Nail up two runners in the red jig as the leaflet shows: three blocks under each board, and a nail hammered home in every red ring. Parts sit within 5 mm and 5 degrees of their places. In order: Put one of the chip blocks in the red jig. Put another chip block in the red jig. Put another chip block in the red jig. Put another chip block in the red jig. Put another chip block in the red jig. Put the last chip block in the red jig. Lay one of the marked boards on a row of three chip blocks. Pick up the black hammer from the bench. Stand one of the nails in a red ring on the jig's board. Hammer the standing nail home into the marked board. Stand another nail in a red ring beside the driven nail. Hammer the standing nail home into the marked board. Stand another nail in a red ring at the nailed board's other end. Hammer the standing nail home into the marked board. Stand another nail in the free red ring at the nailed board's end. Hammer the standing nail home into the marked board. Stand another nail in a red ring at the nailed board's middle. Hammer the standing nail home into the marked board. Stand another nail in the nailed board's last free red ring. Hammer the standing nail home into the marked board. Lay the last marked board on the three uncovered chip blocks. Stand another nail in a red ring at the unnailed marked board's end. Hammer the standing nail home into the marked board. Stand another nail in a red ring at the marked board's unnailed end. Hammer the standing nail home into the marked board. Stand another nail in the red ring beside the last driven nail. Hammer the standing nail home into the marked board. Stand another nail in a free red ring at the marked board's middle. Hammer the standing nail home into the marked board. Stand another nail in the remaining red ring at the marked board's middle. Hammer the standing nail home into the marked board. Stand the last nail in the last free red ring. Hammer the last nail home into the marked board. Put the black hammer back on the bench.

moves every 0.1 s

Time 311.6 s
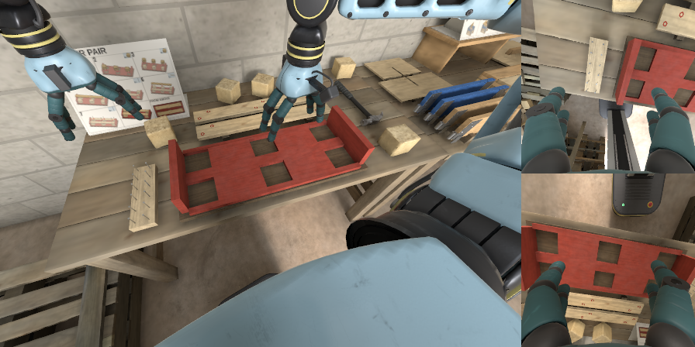C556 R517571337500600500413500451112t519434631i519566631m481566631r481434631e588512308 L416565330500600500587500549112t519566631i519434631m481434631r481566631e405523255 E472555

R500499499 L500499498
R500497499 L500497498
R500490498e499490501 L500490498e501492501
R500480498e499481501 L500481499e501482501
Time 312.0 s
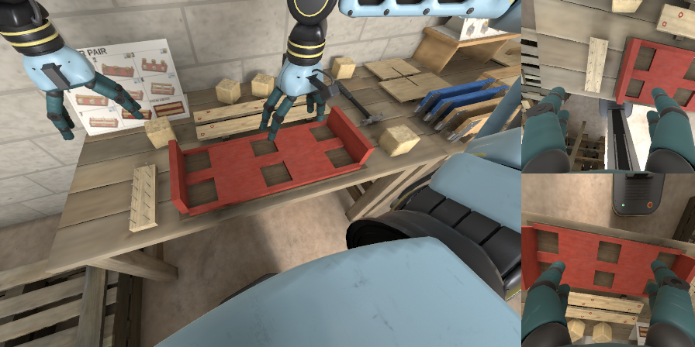C556 R517570337500600500413500451112t519434631i519566631m481566631r481434631e588512308 L416564330500600500587500549112t519566631i519434631m481434631r481566631e406524255 E472555

R500473498e499473501 L500473498e501474501
R500471498e498472501 L500471498e501473501
R500474498e498473501 L500474498e501475501
R500481499e498478501 L499481499e500481501
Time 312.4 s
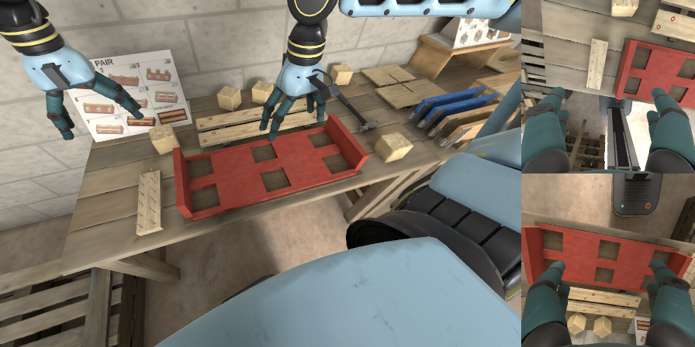C556 R517570337500600500413500451112t519434631i519566631m481566631r481434631e589513308 L416564330500600500587500549112t519566631i519434631m481434631r481566631e405524255 E472555

R500490499e498488501
hold
hold
hold
hold
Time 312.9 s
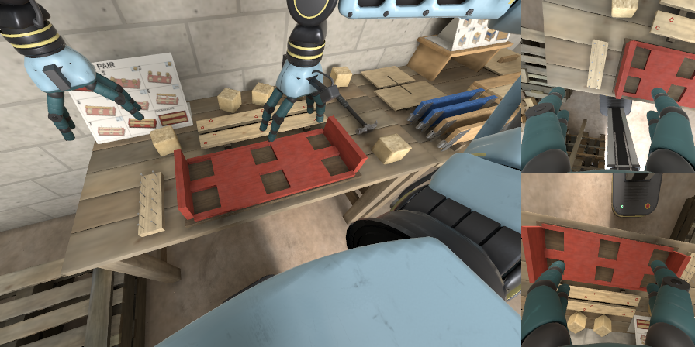C556 R518570337500600500413500451112t519434631i519566631m481566631r481434631e589511308 L416565330500600500587500549112t519566631i519434631m481434631r481566631e405523255 E472555

B501498497
B503489484
B507475466
R504501502 B509464451
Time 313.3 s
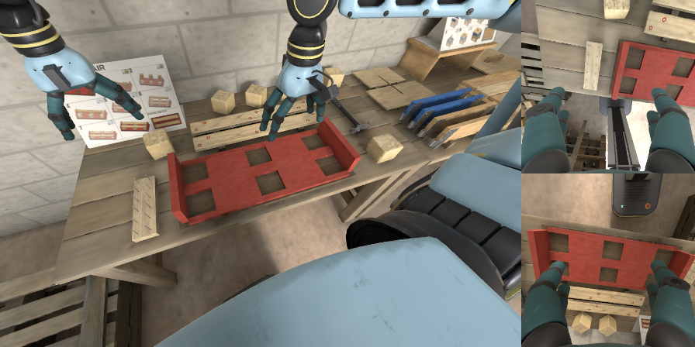C555 R518570337501600500413501451112t519434631i519566631m481566631r481434631e591512310 L417565331501600501587499549112t519566631i519434631m481434631r481566631e408523257 E472555

B510460446
B509463451
B507474465
hold
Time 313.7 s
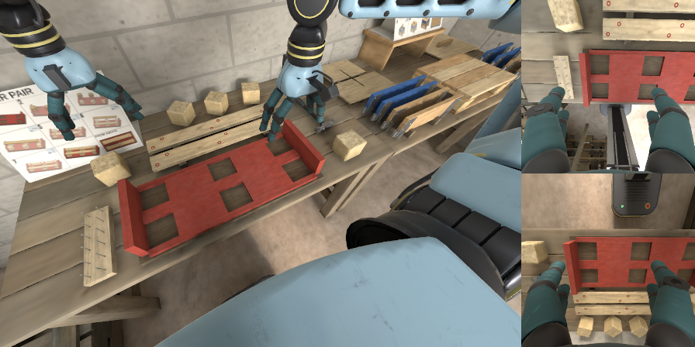C556 R517571336499600499413499451112t519434631i519566631m481566631r481434631e586511305 L416565329499600499587501549112t519566631i519434631m481434631r481566631e403523252 E472555

hold
L492500493
hold
hold
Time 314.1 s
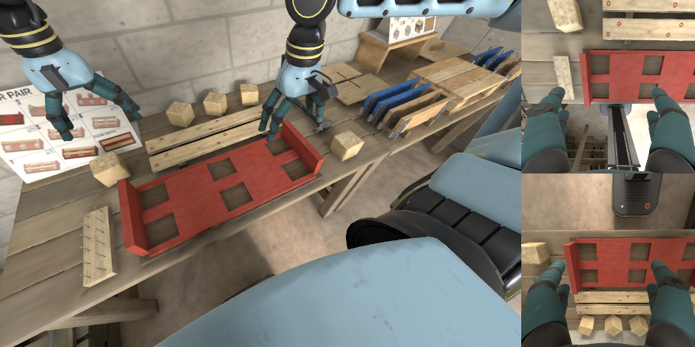C556 R518570337500600500413500451112t519434631i519566631m481566631r481434631e590511309 L416565330501600500587499549112t519566631i519434631m481434631r481566631e407523256 E472555

hold
hold
hold
hold
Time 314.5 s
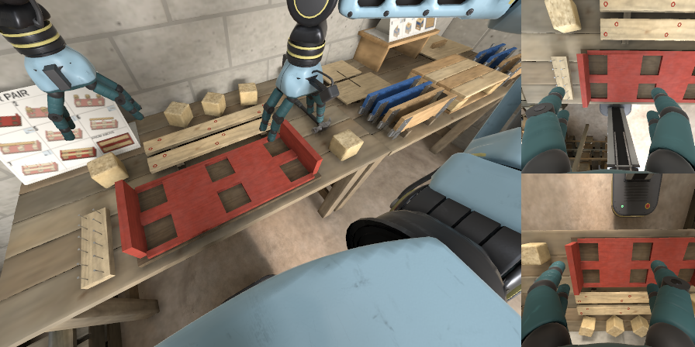C556 R517570337500600500413499451112t519434631i519566631m481566631r481434631e588511308 L416565330500600500587500549112t519566631i519434631m481434631r481566631e405523255 E472555

hold
hold
hold
hold
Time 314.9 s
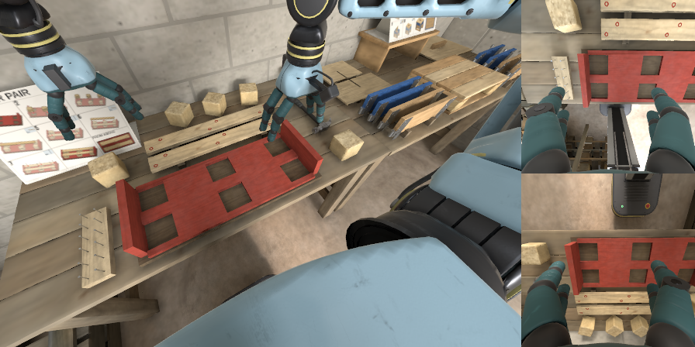C556 R517570337500600500413500451112t519434631i519566631m481566631r481434631e588511308 L416565330500600500587500549112t519566631i519434631m481434631r481566631e405523255 E472555

R501500502501500500500
R503501509504500501500
R507503521507501502500
R513506535511501503500e508506498
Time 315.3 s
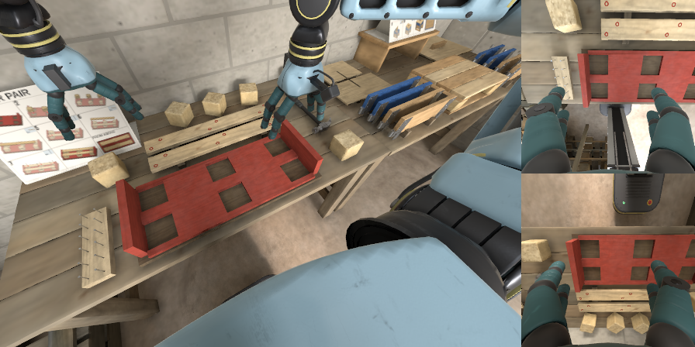C556 R518571340499600503413500451112t519434631i519566631m481566631r481434631e590513308 L416565330500600500587500549112t519566631i519434631m481434631r481566631e406523255 E472555

R520508548515502503500e510508497
R527510559520501503500e513512496
R536512567524500501500e516516496
R545514573527498498500e518520495
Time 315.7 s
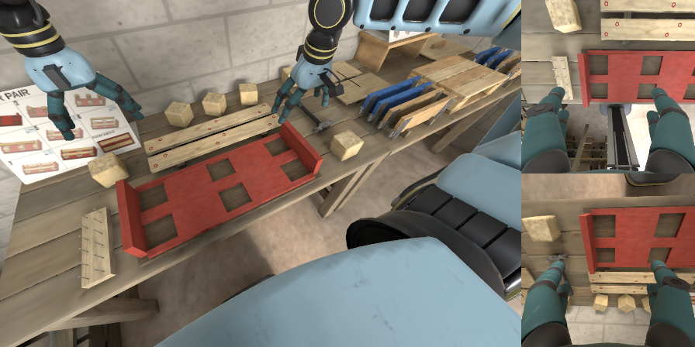C556 R525574357495598520412505453112t519434631i519566631m481566631r481434631e594517307 L416565330500600500587500549112t519566631i519434631m481434631r481566631e405523255 E472555

R554517576529496495500e519523495
R562520576531494491500e519528495
R566524572531490486500e519531495
R566530564530486480500e518535495
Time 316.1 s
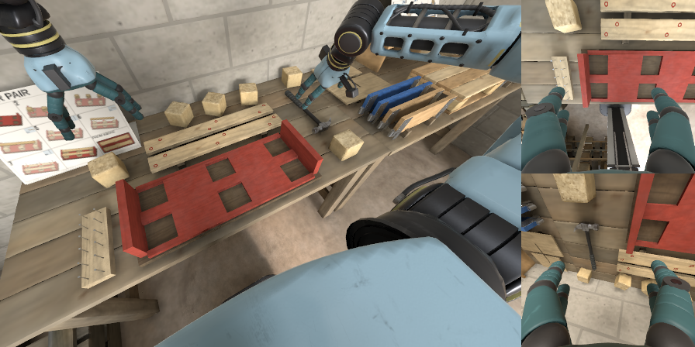C556 R543580385497586550415525453112t519434631i519566631m481566631r481434631e601526305 L416565330500600500587500549112t519566631i519434631m481434631r481566631e405523255 E472555

R561537554529481475500e516539496
R550543543527475471500e513542497
R530541535527469471500e510544498
R503524532530464476500e507539498
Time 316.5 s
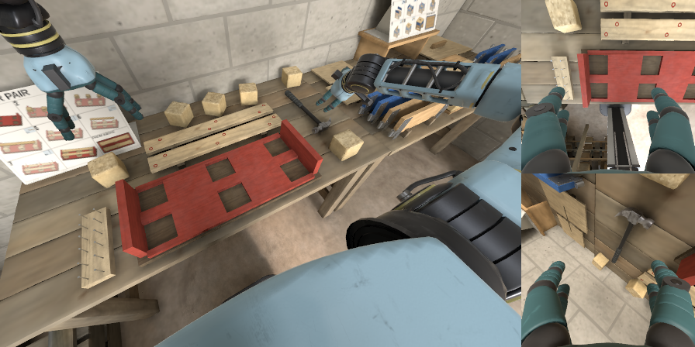C556 R565595407502562579445566449112t519434631i519566631m481566631r481434631e606540303 L416565330500600500587500549112t519566631i519434631m481434631r481566631e405523255 E472555

R474495529533459486500e504532500
R454471521532454496500e501524500 Le502501502
R446464507524451500500
R450475491513451498500
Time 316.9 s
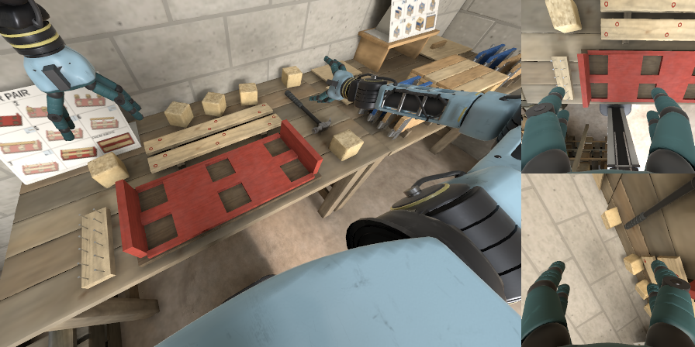C556 R552589416462531587478588459112t519434631i519566631m481566631r481434631e607548303 L416565330500600500587500549112t519566631i519434631m481434631r481566631e405523255 E472555

R462495480502454492500
R478518472491459485500e494518509
R497535468482465477500e492515511
R516544467476473471500e491509513
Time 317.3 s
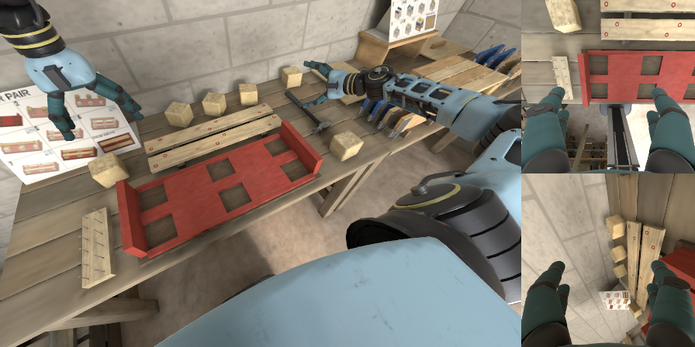C556 R541592408429543557514587452112t519434631i519566631m481566631r481434631e605554305 L416565330500600500587500549112t519566631i519434631m481434631r481566631e405523255 E472555

R534546469473482466500e490504514
R550541472471490464500e490501514
R561532475472498463500e491497514
R566521477474504464500e490498513
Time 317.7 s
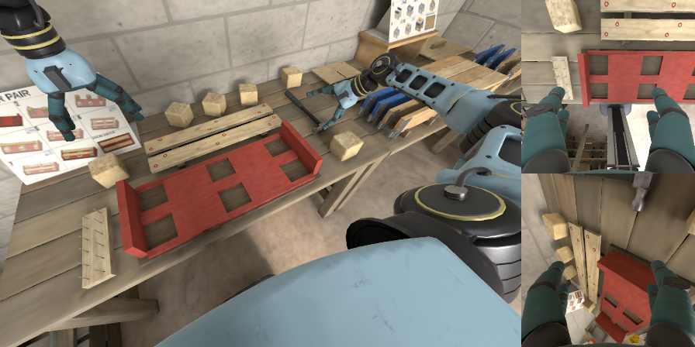C556 R556608397448582526552554434112t519434631i519566631m481566631r481434631e603554309 L416565330500600500587500549112t519566631i519434631m481434631r481566631e405523255 E472555

R566510480477508465500e491497511
R561502481480510468500e492496510
R553496484484511473500e491497511
R542492487488510478500e494496507
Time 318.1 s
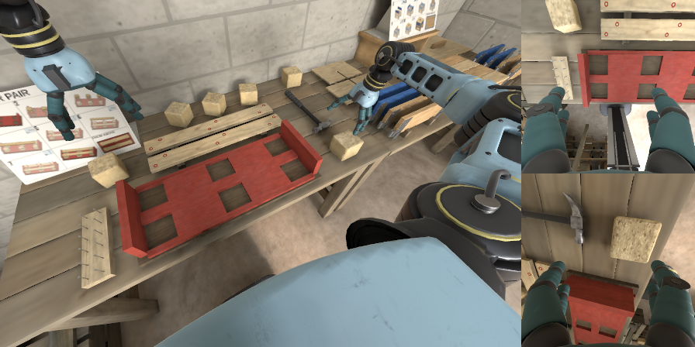C556 R578611391484598507558515420112t519434631i519566631m481566631r481434631e600552311 L416565330500600500587500549112t519566631i519434631m481434631r481566631e405523255 E472555

R531492490491508484500
R519494493495506489500
hold
R502498497
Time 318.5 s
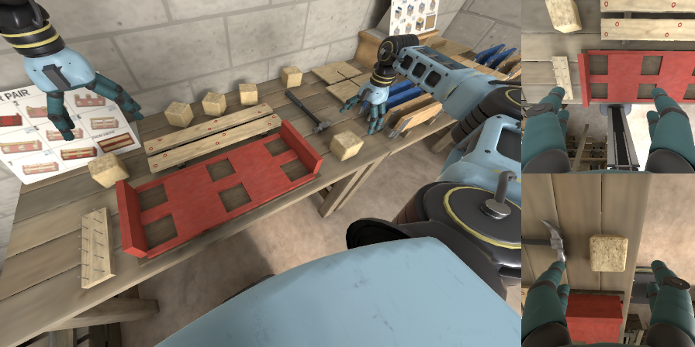C556 R587609389499600500552501415112t519434631i519566631m481566631r481434631e599551313 L416565330500600500587500549112t519566631i519434631m481434631r481566631e405523255 E472555

hold
hold
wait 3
R499498497
hold
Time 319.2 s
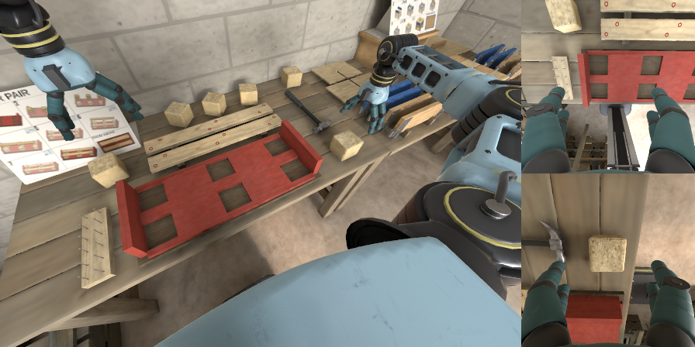C556 R587609389500600500552500415112t519434631i519566631m481566631r481434631e599551312 L416565330500600500587500549112t519566631i519434631m481434631r481566631e405523255 E472555

hold
hold
L499500497
L497503491500497500500
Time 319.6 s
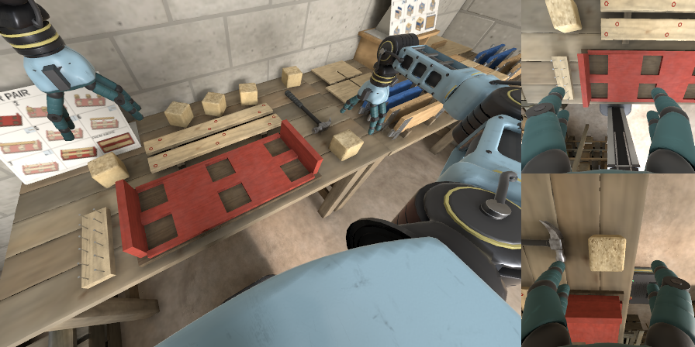C556 R587609388500600500552500415112t519434631i519566631m481566631r481434631e600551312 L416565330500600500587500549112t519566631i519434631m481434631r481566631e405523255 E472555

L493508482500494500500
L488515468500489500500
L483521456500485500500
L480526448500482500500
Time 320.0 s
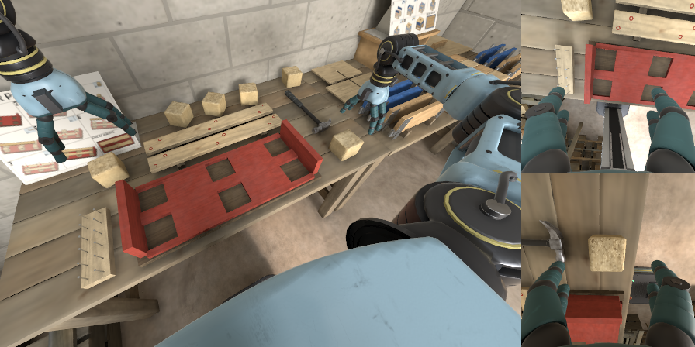C556 R587609388500600500552500415112t519434631i519566631m481566631r481434631e600551312 L412570319499600500580500560112t519566631i519434631m481434631r481566631e396524246 E472555

L479527445500481499500
L479528445500481499500
R500499499 L479528445499480499500
L479528445499480499500
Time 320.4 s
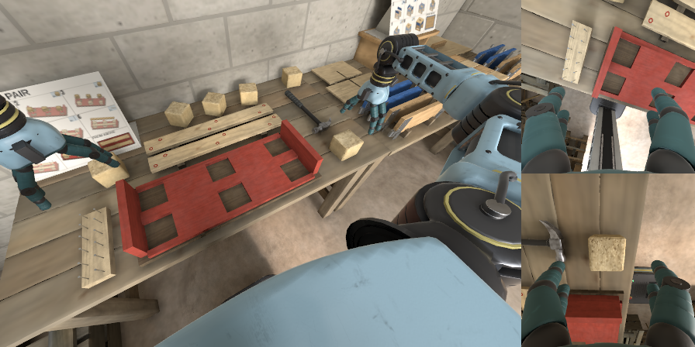C556 R587609389500600500552500415112t519434631i519566631m481566631r481434631e600551313 L405580300500600501563499577112t519566631i519434631m481434631r481566631e385528228 E472555

L479528445499480500500
L479528444499481500500
L478528444499481500500
L479528445499480499500
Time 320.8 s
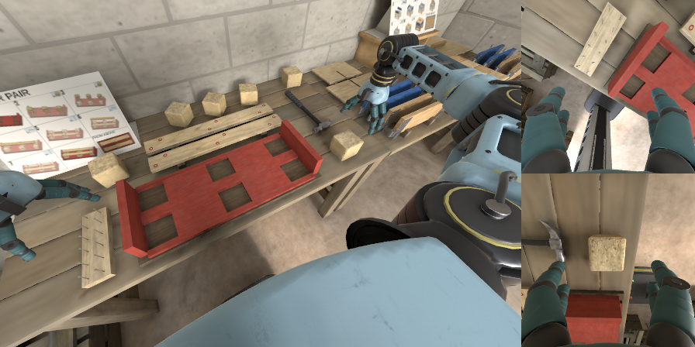C556 R587609389500600500552500415112t519434631i519566631m481566631r481434631e600551313 L398590281500600501543499590112t519566631i519434631m481434631r481566631e380535209 E472555

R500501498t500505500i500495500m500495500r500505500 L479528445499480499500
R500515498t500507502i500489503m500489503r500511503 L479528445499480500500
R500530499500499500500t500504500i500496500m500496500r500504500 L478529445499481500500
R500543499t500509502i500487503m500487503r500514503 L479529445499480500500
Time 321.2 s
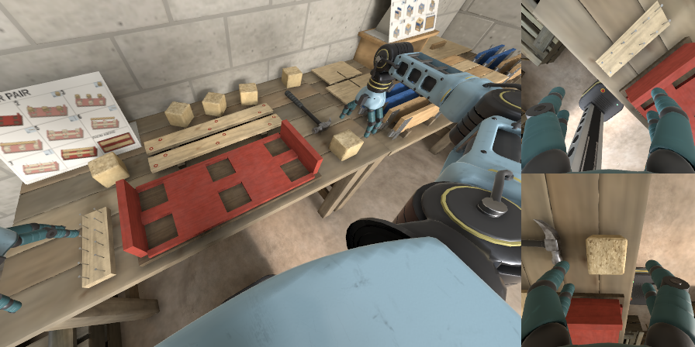C556 R587615389500600500553500415102t519440632i519559632m481559632r481441632e599552313 L391600263500600501521499598112t519566631i519434631m481434631r481566631e381545188 E472555

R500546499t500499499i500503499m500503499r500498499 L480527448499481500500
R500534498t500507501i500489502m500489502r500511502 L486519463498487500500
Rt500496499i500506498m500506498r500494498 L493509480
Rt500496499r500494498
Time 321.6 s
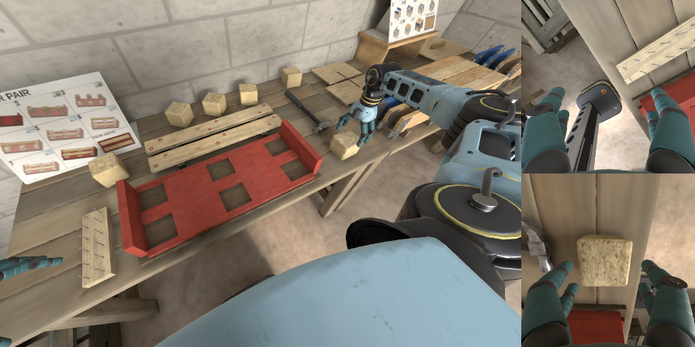C556 R587626389500600500553500415093t519444633i519554634m481554634r481447634e598555315 L387606252501600501507499600112t519566631i519434631m481434631r481566631e387552175 E472555

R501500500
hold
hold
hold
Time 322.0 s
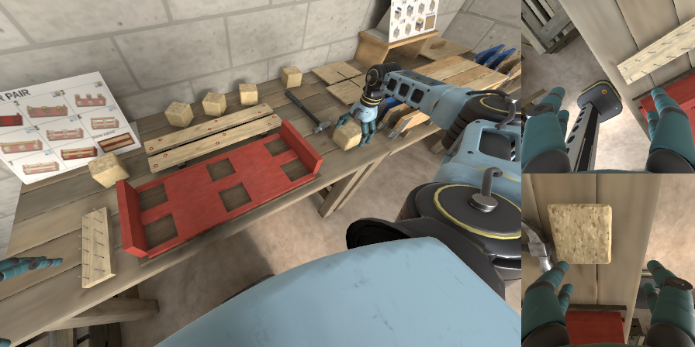C556 R587626389500600500553500415105t519439631i519561632m481561632r481439631e598555314 L387606251500600500506500600112t519566631i519434631m481434631r481566631e387552174 E472555

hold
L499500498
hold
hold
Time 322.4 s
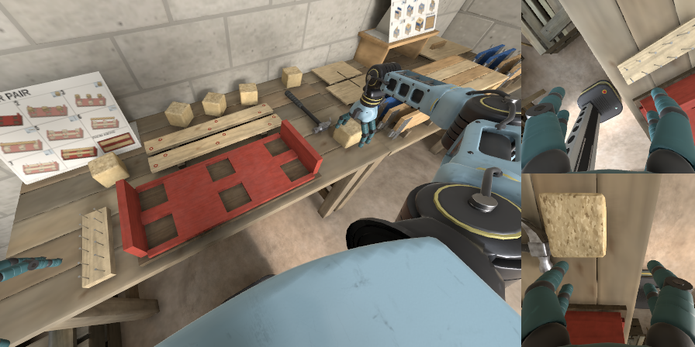C556 R587626389500600500553500415106t519439631i519561632m481561632r481439631e598555314 L387606251500600500507500600112t519566631i519434631m481434631r481566631e387552174 E472555

hold
R500493499
R500484499
R500470499
R499462499
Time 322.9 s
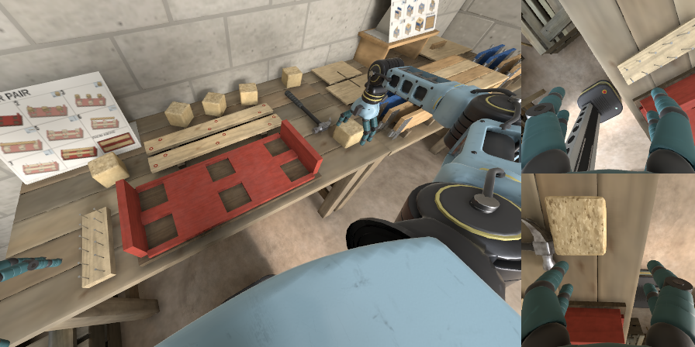C556 R587623389500600500553500415106t519439631i519561632m481561632r481439631e599554314 L387606251500600500507500600112t519566631i519434631m481434631r481566631e387552174 E472555

R500469499
R500483499
hold
hold
